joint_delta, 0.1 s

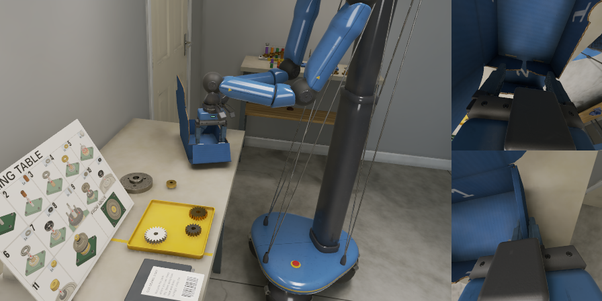R joints -19 2 85 -9 -58 17, 539 -88 26, 51 4 -86, 9 -100 0, 12. L joints -10 15 84 0 -99 -75, 522 138 79, 0 0 -100, -100 -9 0, 84. Torso joints 816. Base. Camera 699 1350 666, -17 -87 -45, -98 16 6

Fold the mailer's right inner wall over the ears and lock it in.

R502507469502527503498 L501502481502515500501 B500500500
